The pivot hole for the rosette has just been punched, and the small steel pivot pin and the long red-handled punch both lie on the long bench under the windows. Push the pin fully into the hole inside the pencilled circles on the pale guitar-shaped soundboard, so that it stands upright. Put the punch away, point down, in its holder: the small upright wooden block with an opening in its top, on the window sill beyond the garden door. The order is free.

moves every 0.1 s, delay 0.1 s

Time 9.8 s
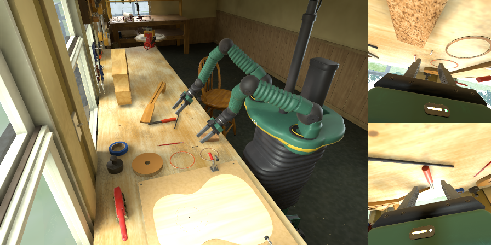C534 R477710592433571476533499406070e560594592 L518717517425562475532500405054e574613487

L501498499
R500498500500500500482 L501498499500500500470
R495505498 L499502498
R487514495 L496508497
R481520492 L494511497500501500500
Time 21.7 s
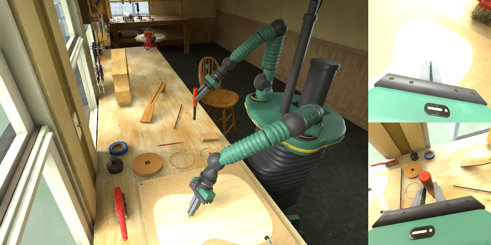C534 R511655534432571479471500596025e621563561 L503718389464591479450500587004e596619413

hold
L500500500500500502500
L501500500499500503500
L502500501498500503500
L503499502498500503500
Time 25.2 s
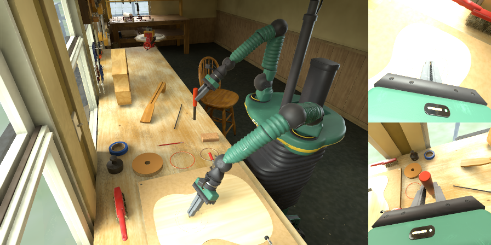C534 R511656534432571479471500596025e621563561 L503719389452583473450500587004e595612417

hold
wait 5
L500498500
hold
L500499500499500501500
L501499500498499503500e498499503
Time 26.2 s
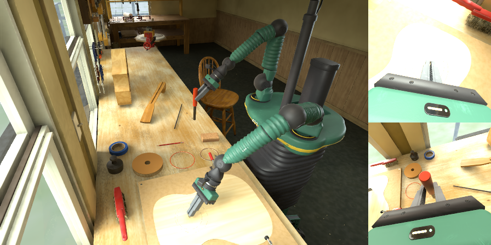C534 R511655534432571479471500596025e621563561 L503719389452583472450500587004e595612417

L502499501497500504500
L503499501497500505500e498497503
L503500502497500505500e500499500
L504501503497500505500
L503500502497500505500
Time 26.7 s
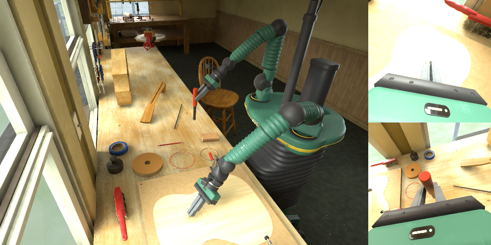C534 R511656534432571479471500596025e621563561 L503720389445577468450500587004e596611417

L502498501498500505500
L501498501498500504500
hold
hold
hold
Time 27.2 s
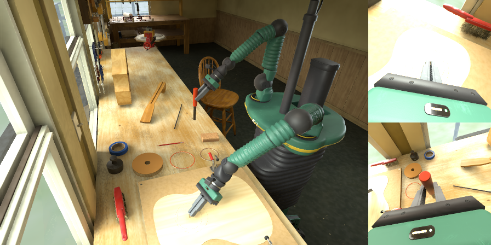C534 R511656534432571479471500596025e621563561 L504720389441573466450500586004e599615412

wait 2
L501500501
L502503501501500499500e496500503
L503504502502500496500e490495511
L503503502503500494500e485490519
L505504502504500492500
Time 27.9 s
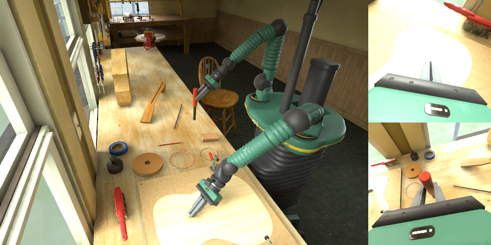C534 R511656534432571479471500596025e621563561 L504722390443575467450500587004e597614414

L502500501504500492500e479489529
L501499500503499493500
L500500501502499495500e491500511
L501500501502500497500e496501505
L501500501
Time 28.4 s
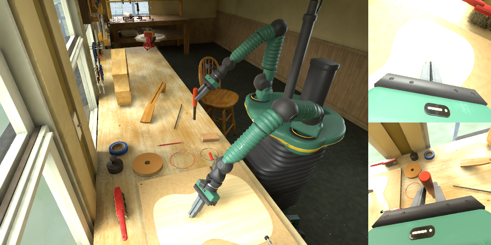C534 R511656534432571479471500596025e621563561 L504723390453584472450500586004e589610425

L501500501
hold
hold
L501500501500500500518
hold
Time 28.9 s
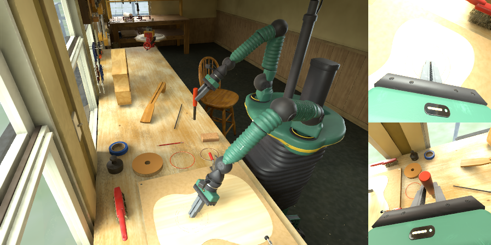C534 R511655534432571479471500596025e621563561 L504723390453584473450500587004e589610425

hold
hold
L502491502
L504478503
R501498501 L507466504500500500540
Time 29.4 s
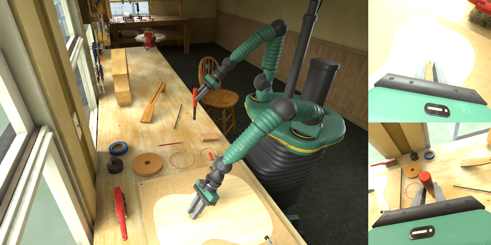C534 R511656534432571479471500596025e621563561 L504721390453584473450500587022e591607425

L511461504500500500540
L514457505500500500540
L517453506500500500540
L520451507500500500540e533470499
L523451507500500499540
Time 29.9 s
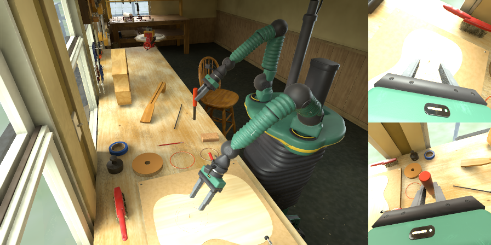C534 R511656534432571479471500596025e621563561 L511699392453584472450500586074e604591426

L525452508501500499529
L527455509501501498500
L530458510502503496500
L534461512503506493500
L538463514505507491500
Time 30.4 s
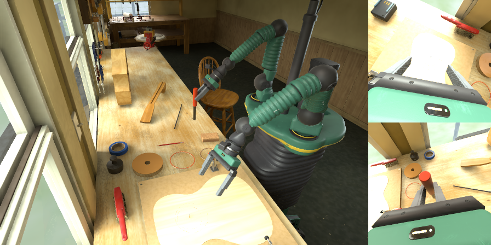C534 R511656534432571479471500596025e621563561 L525676397455586475452501588110e624577430

L540465514505507490500e535489503
L542466515505508490500e533490506
L543466515505508490500e530489511
L543466515505508490500e526490515
L543467515505508490500e523491516
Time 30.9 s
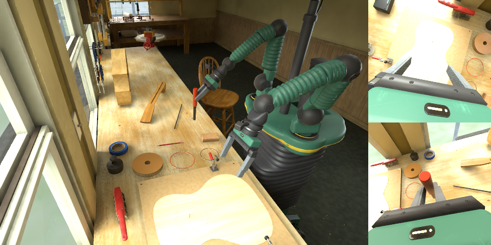C534 R511655534432571479471500596025e620563561 L546658404467594487465501593110e641570437

L534474513504506492500e516494512
L518486507502503495500
hold
hold
hold
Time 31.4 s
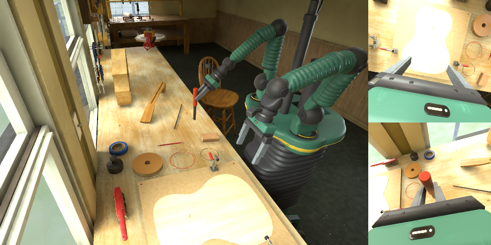C534 R511655534432571479471500596025e620563561 L557650408475597493471500596110e645569440

hold
hold
L502498501
L502498501
hold
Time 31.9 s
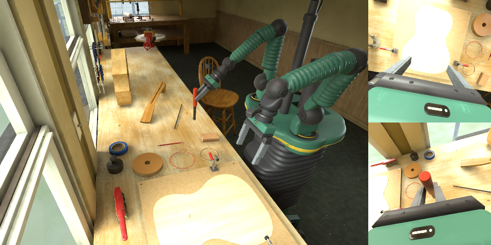C534 R511655534432571479471500596025e620563561 L557650408476597493471500596110e646569440

hold
hold
hold
B497498500
B493495500
B490492500
